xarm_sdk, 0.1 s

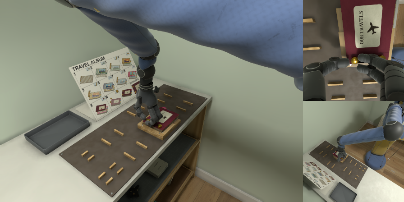R 597 -704 44, 0 0 -100, -89 46 0, 19, tips 0 -22 158, 15 20 160, -15 20 160. Base. Camera 358 16 633, 24 -81 -53, -96 -29 0
arm.set_servo_cartesian([597.0, -703.6, 43.7, -179.8, 0.0, -117.5])
arm.set_gripper_position(107)
arm.move_thumb(0.0, -21.7, 158.5)
arm.move_index(15.2, 20.1, 160.2)
arm.move_middle(-15.2, 19.8, 159.8)
base.move(0.0, 0.0, 0.0)

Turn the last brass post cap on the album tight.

arm.set_servo_cartesian([595.5, -702.5, 42.9, -179.9, 0.0, -93.0])
arm.set_gripper_position(106)
arm.move_thumb(0.0, -21.6, 158.3)
arm.move_index(15.2, 19.9, 160.2)
arm.move_middle(-15.2, 19.6, 159.8)
